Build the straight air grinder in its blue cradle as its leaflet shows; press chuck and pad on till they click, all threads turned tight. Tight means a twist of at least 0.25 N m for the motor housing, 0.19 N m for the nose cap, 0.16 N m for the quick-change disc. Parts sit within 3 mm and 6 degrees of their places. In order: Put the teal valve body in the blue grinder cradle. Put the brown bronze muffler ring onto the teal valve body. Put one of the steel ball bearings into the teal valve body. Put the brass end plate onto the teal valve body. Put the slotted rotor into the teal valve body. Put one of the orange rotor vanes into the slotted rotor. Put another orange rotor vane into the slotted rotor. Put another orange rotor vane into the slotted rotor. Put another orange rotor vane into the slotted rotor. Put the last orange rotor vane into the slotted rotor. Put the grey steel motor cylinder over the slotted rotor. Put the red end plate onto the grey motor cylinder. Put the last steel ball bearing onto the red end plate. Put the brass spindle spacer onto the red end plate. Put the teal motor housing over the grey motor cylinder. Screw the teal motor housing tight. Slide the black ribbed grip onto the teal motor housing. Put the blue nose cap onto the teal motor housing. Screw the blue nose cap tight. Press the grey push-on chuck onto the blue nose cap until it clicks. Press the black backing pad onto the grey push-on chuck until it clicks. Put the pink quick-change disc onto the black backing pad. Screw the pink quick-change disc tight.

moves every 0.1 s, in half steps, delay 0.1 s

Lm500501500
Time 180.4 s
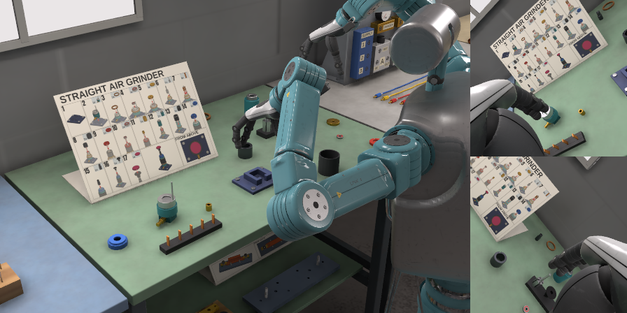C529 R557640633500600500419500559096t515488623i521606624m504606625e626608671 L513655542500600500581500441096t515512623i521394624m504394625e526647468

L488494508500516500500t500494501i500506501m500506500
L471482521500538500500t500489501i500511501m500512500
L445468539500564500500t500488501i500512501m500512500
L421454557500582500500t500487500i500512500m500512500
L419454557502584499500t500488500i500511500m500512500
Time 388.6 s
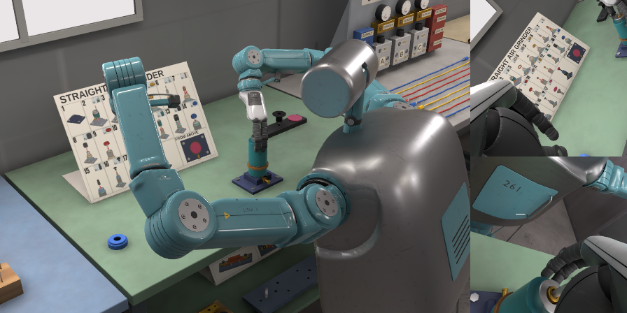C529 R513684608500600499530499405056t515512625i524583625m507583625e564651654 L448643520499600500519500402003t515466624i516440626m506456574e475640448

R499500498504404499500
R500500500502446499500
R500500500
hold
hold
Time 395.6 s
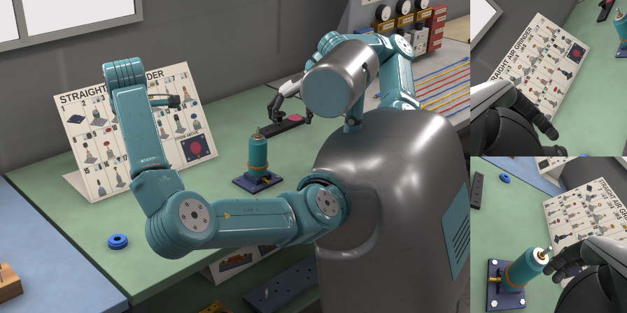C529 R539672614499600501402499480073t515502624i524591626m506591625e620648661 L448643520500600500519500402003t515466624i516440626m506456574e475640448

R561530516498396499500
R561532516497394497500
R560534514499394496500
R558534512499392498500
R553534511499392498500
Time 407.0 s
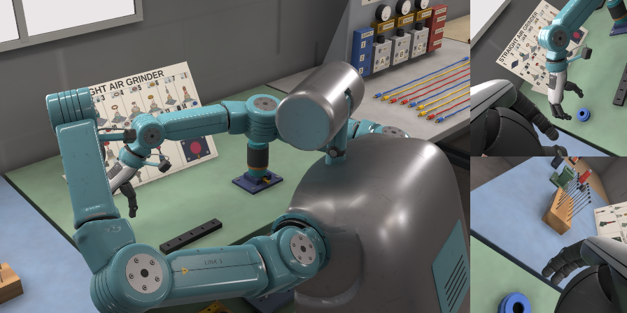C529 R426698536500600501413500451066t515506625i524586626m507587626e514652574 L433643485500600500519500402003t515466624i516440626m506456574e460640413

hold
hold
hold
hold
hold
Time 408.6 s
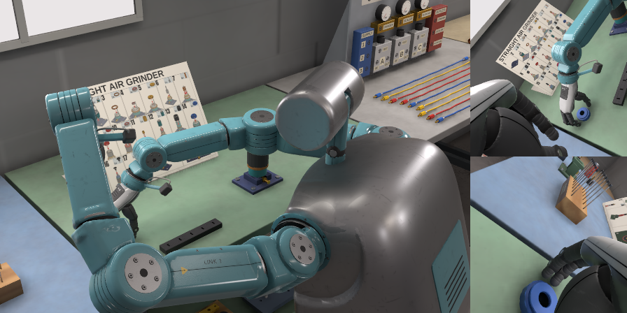C529 R427712537500600501413500451061t515509625i524585626m507584626e514661576 L433643486499600500519500402003t515466624i516440626m506456574e460640413

Rt500505500i500495500m500494500
Rt500510500i500489500m500488500
Rt500511500i500489500m500488500
Rt500510500i500495500m500494500
Rt500499500i500498500
Rt501510498i499494499m499493498
Rt502523494i499488497m499487495
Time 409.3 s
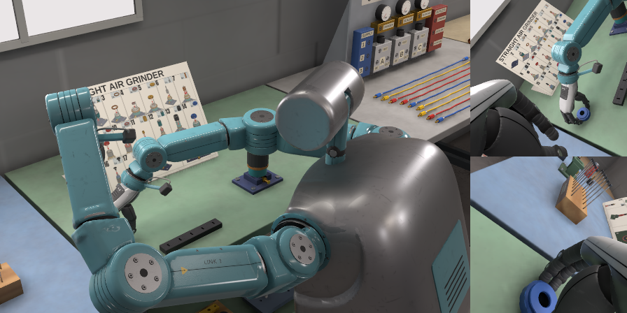C529 R427712537500600501413500451044t515516625i524575626m507575626e514661576 L433643486499600500519500402003t515466624i516440626m506456574e460640413

Rt503533490i498484496m499484494
R501492502t502531491
R503476503500496500500t502531491i498484496m500484495
R520456517500488500500t502530492
R544440537500478500500t501528492i499485497m500485495
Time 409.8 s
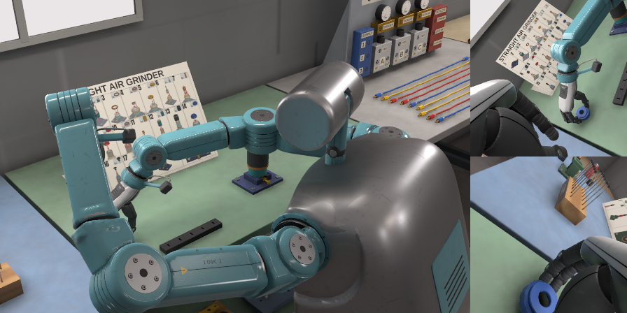C529 R428709537500600501414500449040t516519624i523573625m506573625e515659578 L433643486499600500519500402003t515466624i516440626m506456574e460640413

R566434556499472498500t501526493i499486497m500486496
R579434562498472499500t501524494i499488497m500487496
R584436567498472499500t501522495i499489498m500488497
R587440570499472498500t501521495m499489497
R590444572499474498500t501520496i499490498e566482575
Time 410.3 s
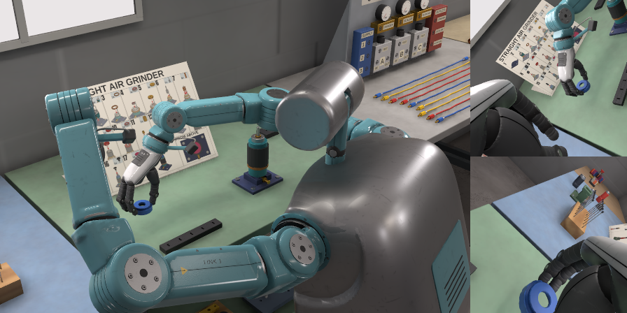C529 R446693552500600500428499430040t515518624i524573625m507573625e528654601 L433643486500600500519500402003t515466624i516440626m506456574e460640413

R590446572499474498500t501519496e570480567
R590448572499474498500t501520496m500489497
R590450572501474498500t501521496
R590452574501474498500
R592452573499474498500t501522495i498489498m500488497
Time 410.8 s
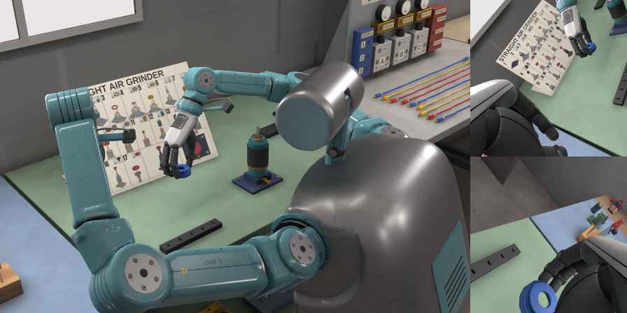C529 R469679571499600500446500416040t515518624i524573625m506573626e546651617 L433643486500600500519500402003t515466624i516440626m506456574e460640413

R593454575499474498500e565494535
R593458575499474498500e563488530
R593460575499472498500
R595462574499472498500
R595470576499470498500
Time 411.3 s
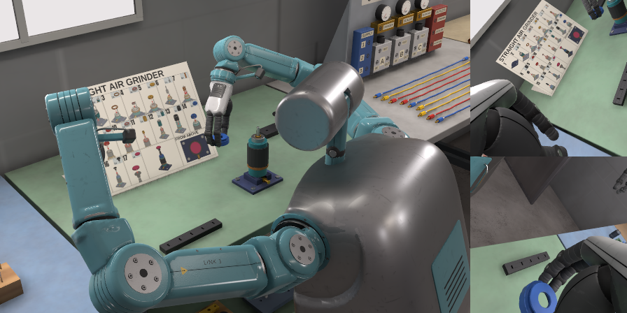C529 R493668591499600499467499405040t515518624i524573625m507573626e562650625 L433643486499600500519500402003t515466624i516440626m506456574e460640413

R593478577501468498500e552498514
R582492568501468498500
R560510549499472498500
R533520528499480498500
R512514513
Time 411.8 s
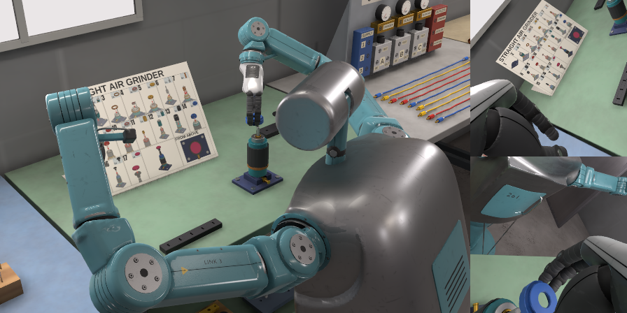C529 R513666607499600499492499400040t515518624i524573625m507573626e572652627 L433643486499600500519500402003t515466624i516440626m506456574e460640413

hold
R500500500
hold
R500502500
R500514500501500502500
R500528500501500504500
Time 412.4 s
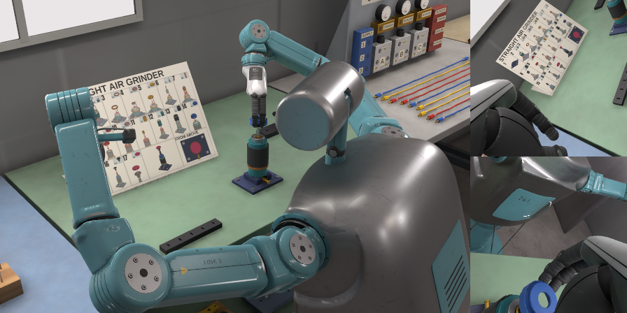C529 R513667608500600499495499400040t515518624i524573625m507573626e573653628 L433643486499600500519500402003t515466624i516440626m506456574e460640413

R500536500t501521495i499490498m500489496
R500538500
R500538500
R500536500t501523495i499489498m499488496
R500522500
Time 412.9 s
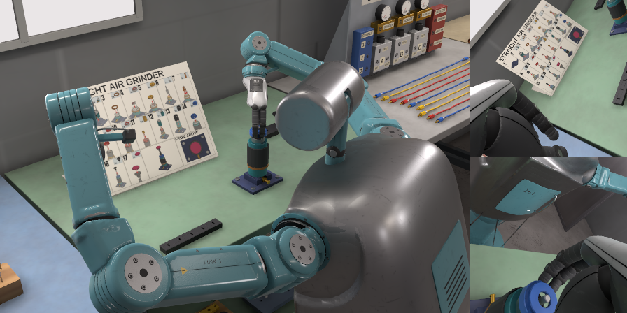C529 R513677608498600500495500400040t515518624i524573625m507573626e576658629 L433643486499600500519500402003t515466624i516440626m506456574e460640413

Rt501524495
hold
Rt502523495
hold
R500502500500522500500e526496503
R500502500500564500500
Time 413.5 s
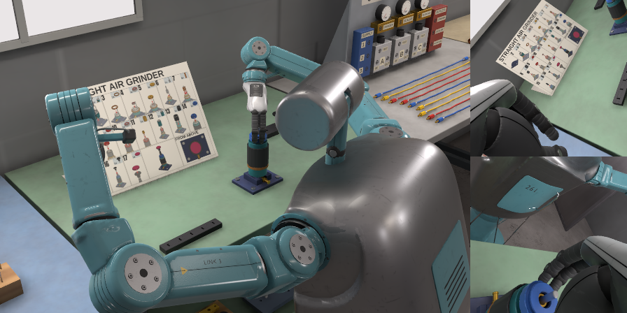C529 R513678608498600500489500401040t515518624i524573625m506572625e577658629 L433643486500600500519500402003t515466624i516440626m506456574e460640413

R502502499500594500500
R502502499499606502500
R500502500499608502500
R500502500498608501500e576492490
R500502500498606501500
